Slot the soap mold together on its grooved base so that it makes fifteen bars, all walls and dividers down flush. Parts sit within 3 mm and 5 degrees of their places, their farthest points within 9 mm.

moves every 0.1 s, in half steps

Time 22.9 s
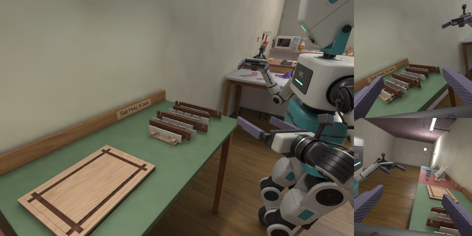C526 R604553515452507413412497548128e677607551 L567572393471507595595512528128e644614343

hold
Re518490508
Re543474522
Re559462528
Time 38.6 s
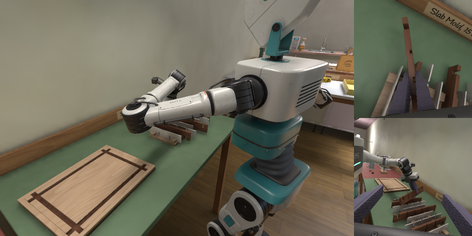C526 R594554511409507459459497591128e698589491 L470609469458584534506465594011e469565378

L446500388500472500500
L450500386497470499500
L455500382497468499500
L458500379496468500500
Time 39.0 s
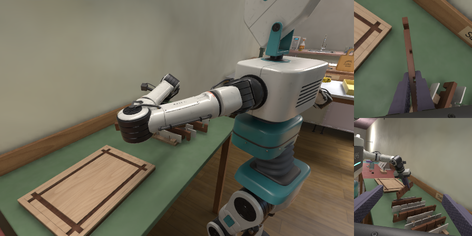C526 R594554511409507459458497591128e697589491 L459609443452584523485465593011e473558355

L459500376493466499500
L463500375493464499500
L468500373492464497500
L472500371491464495500e555452433
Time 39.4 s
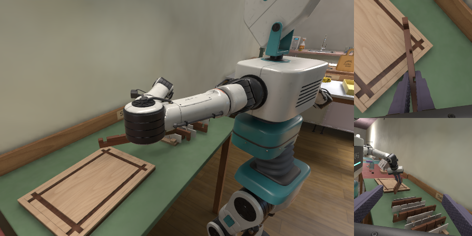C526 R594554511409507459459497591128e697589491 L451609416449586506461470587011e483545337

L475500368490462496500
L476500365489460494500
L480502364488460492500
L483500365490460491500
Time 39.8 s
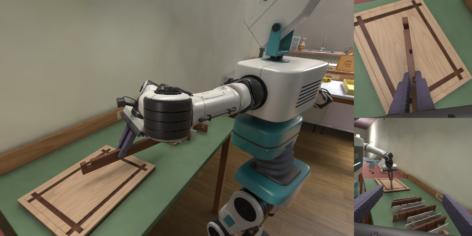C526 R594553511409507459459497591128e698589491 L446609386454588485435479573011e496536325

L484500369490460491500
L487500382492464490500e536482481
L489504403493470492500e525490486
L493514434494480496500
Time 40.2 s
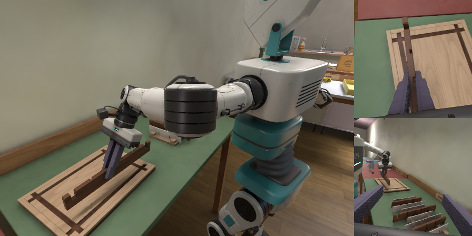C526 R594553511409507459459497591128e697589491 L443610361467589469417488554011e505531320

L497526465497488497500
L499536487
L500542500
L500540500
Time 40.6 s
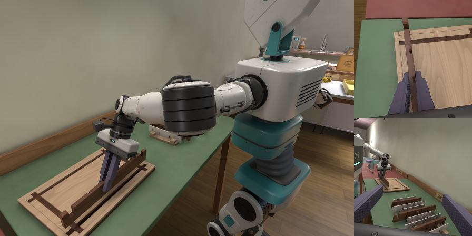C526 R594554511409507459459497591128e697589491 L442617356470589466414490550011e503531321

L500534500
L501520502
L501508502
hold
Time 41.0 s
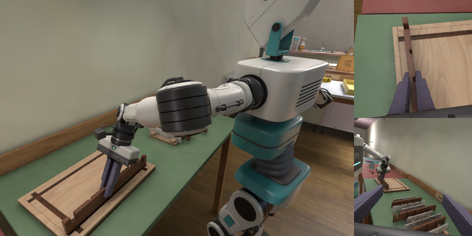C526 R594554511409507459459497591128e697589491 L442622356470589466414489550011e501532322

L500500500
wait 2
L501504502
L501508502
L501508502
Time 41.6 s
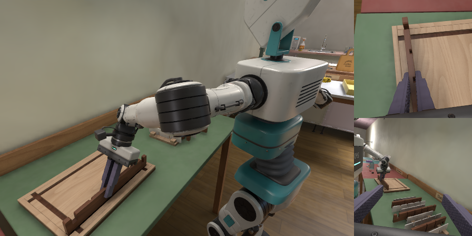C526 R594554511409507459459497591128e698589491 L442623356470589467414489550011e501532322

L502504499
L504502499
hold
L505502496
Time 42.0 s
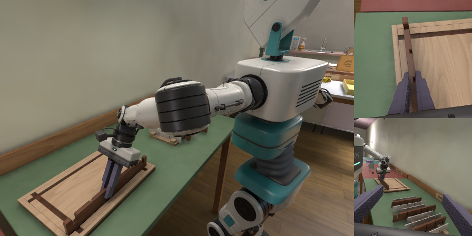C526 R594554511409507459459497591128e698589491 L442624356469589467414489550011e501532322

L505504496
L504506499495500493500
L500508500493500488500
L496510501492500486500
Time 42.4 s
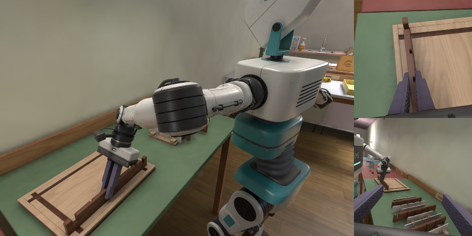C526 R594554511409507459459497591128e697589491 L442624356473589465414494550011e499533323

L496512501493500488500
L498510501
hold
hold
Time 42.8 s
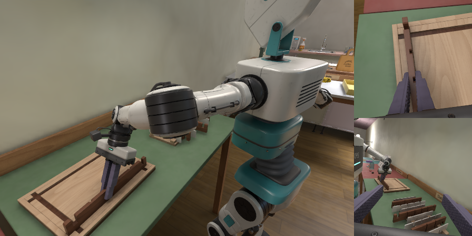C526 R594554511409507459459497591128e697589491 L442625356477590462413499550011e496535325

L500504500499502498513
L500502500
hold
L500500500500500500500
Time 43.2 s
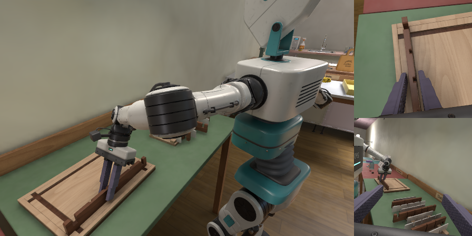C526 R594554511409507459459497591128e697589491 L442626356478590462414500550024e496535325

hold
hold
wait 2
L500492500
L500482500
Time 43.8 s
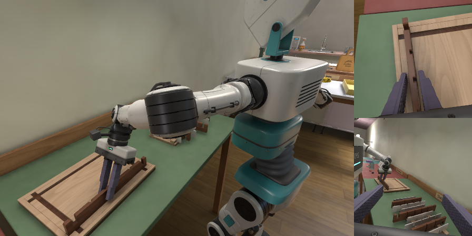C526 R594553511409507459459497591128e698589491 L442624356478590462414500550024e496535325

L500462500
L498448501
L500446506500502500500
L503454518500506500500e505506496
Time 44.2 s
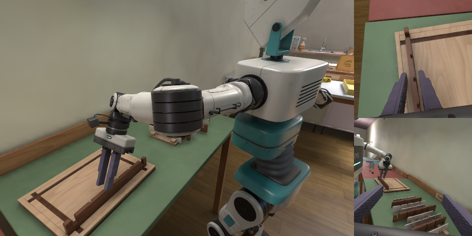C526 R594554511409507459459497591128e698589491 L442614357477590462414500551024e499533324

L507474545499514498500
L511492575501522497503
L516500604501528497500
L520502619504534499500
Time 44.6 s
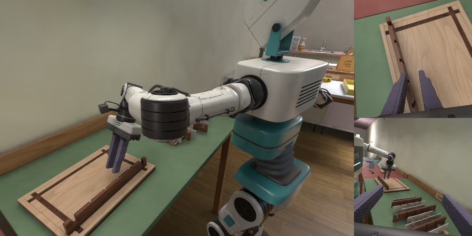C526 R594553511409507459459497591128e698589491 L445612376472590468425500566027e493538327

L523502627504538499500
L525502628503538497500
L528504629503538497500
L529504626503538497500
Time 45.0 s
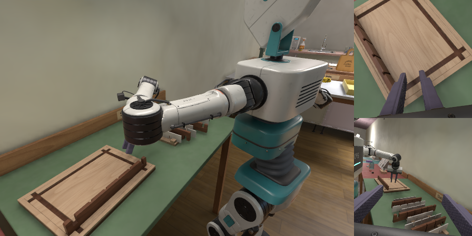C526 R594554511409507459459497591128e698589491 L451612404466592479447500585027e480549341

L533502625503538497500
L535500624503538497500e460548594
L538502621503538497500e468536597
L541502617500538496500
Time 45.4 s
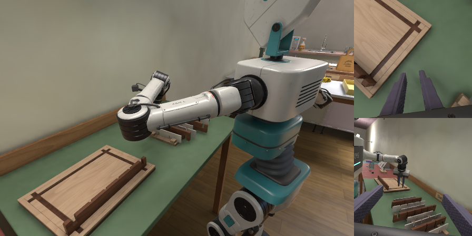C526 R594554511409507459459497591128e698589491 L459612430464593490473500596027e471559361

L546502615500538496500e480520596
L551502615502538495500e485498592
L552502613503538497500e491492592
L555502610501538497500e496486592
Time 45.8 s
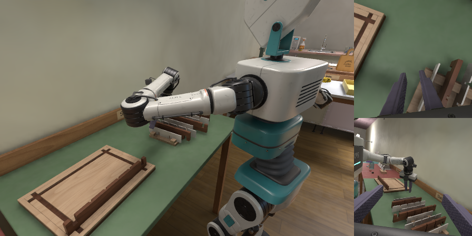C526 R594554511409507459459497591128e697589491 L470613456465594500502500600027e468561383

L558502608500538496500e502484592
L559500605500536496500e510494591
L563502604500538496500e519502589
L565502603500538496500e524504587
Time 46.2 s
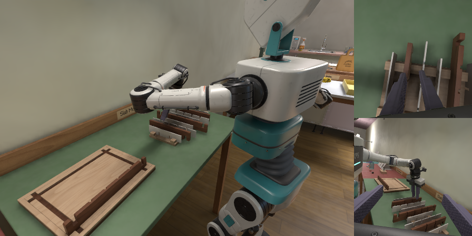C526 R594553511409507459459497591128e698588491 L484613479470595508530501595027e470559404

L563500598503536497500e528502579
L559502588501532497500e528500571
L546502568501526497500e523496553
L531500546501518497500
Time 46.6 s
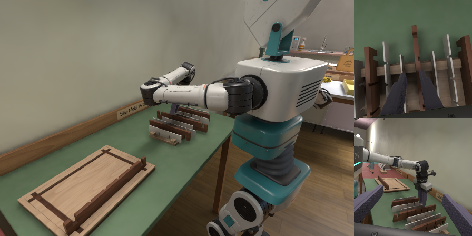C526 R594554511409507459459497591128e698589491 L495614496474596514550501586027e476559420

L513498523
L505500507
L501500502500502500500
hold
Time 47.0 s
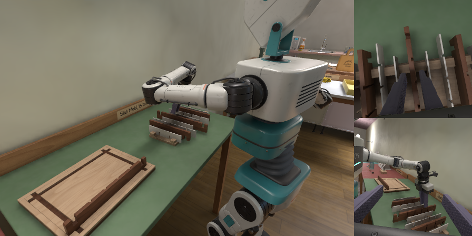C526 R594553511409507459459497591128e698589491 L496613498475596515553500585027e477559423

hold
hold
L499506498
L499512498
L499526498502498499500
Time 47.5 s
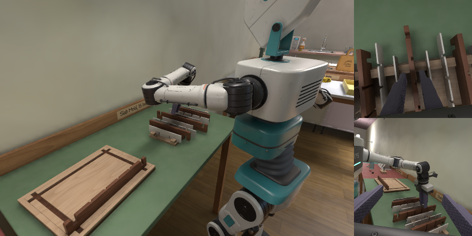C526 R594554511409507459459497591128e698589491 L496615498475596515553500585027e477559422

L500538500
L500542500
L498540501
L500528500
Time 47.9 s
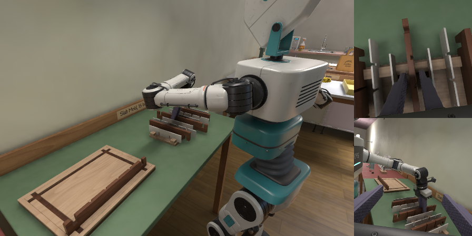C526 R594554511409507459459497591128e698589491 L496624498475596516552500585027e478564421

L500516500500500500472
L500506500
hold
hold
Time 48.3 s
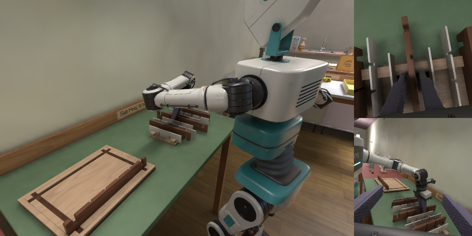C526 R594554511409507459459497591128e698589491 L496625498475596516552500585017e478565421

hold
hold
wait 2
L500494500
L500484500
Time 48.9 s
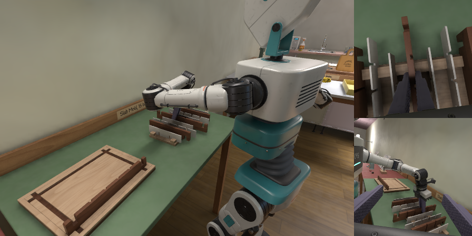C526 R594554511409507459459497591128e698589491 L496624498475596516552500585011e478565421

L500464500
L500448500
L500442500
L499444498500502500500
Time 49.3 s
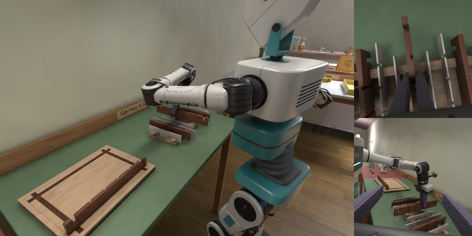C526 R594554511409507459459497591128e698589491 L496614498475596516552499585011e477560422

L491460488498506501500
L477476475498512501500
L457490452498520501500
L436496433498530501500
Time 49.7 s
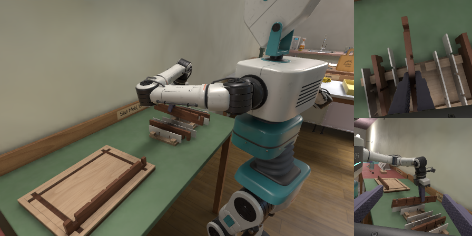C526 R594554511409507459459497591128e698589491 L489609490476595518562501578011e473557415

L427500419497536499500
L422500413498538501500
L419500412498540501500
L419500412496540501500
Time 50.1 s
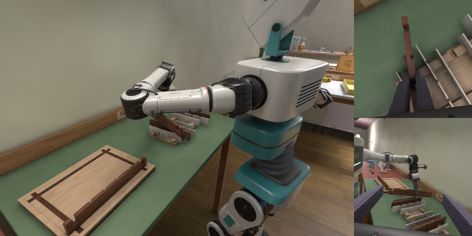C526 R594553511409507459459497591128e697589491 L472609471482596523583502556011e467556387

L419500412497540503500
L419500412499540503500
L421500411499540503500
L419500412497540503500
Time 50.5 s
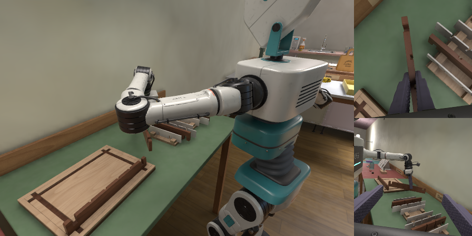C526 R594553511409507459459497591128e697589491 L454609452488595527596504529011e470554362

L419500412497540503500
L419500412499540503500
L419498410500540504500
L420498409500540504500
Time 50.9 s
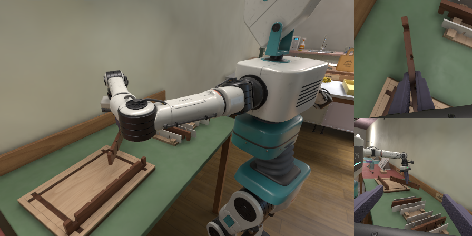C526 R594553511409507459459497591128e697589491 L436609432494595530600506499011e476551348

L420500409500542504500
L420500409500542504500
L419500412500540504500
L422500413498540505500
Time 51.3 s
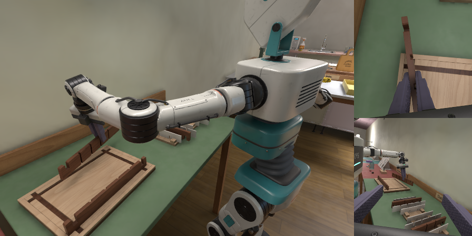C526 R594553511409507459459497591128e697589491 L419609412502595531595509469011e477550345

L432502422497536503500
L442504435499530503500
L461516457499520503500
L478528478499510503500e491500514
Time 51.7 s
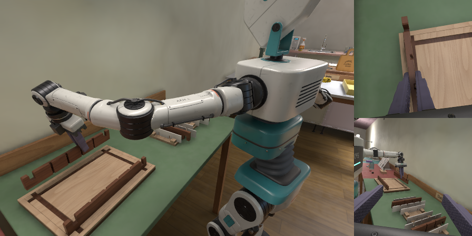C526 R594554511409507459459497591128e697589491 L408611400507595531587510452011e474552352

L493538492497504503500
L497540499
L500540500
L500534500500500500500
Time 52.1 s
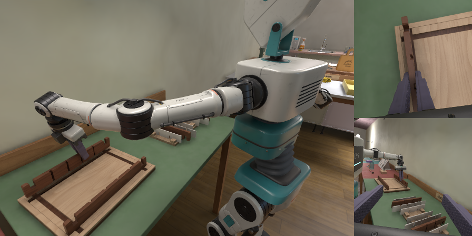C526 R594554511409507459459497591128e698589491 L407620399506595530586510451011e474553352

L500522500
L500508500
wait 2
L500500500
hold
L500500500500502500500
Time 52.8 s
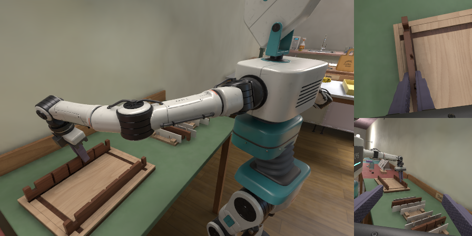C526 R594554511409507459459497591128e698589491 L407622399506595530586510451011e474553352

L502504499
L502510499
L502510499
hold
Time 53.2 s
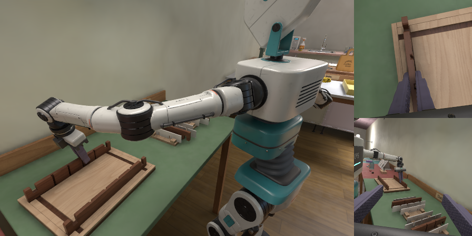C526 R594553511409507459459497591128e698589491 L408624399506595530586510450011e474554352

L502502499
L504502499
hold
L504504499
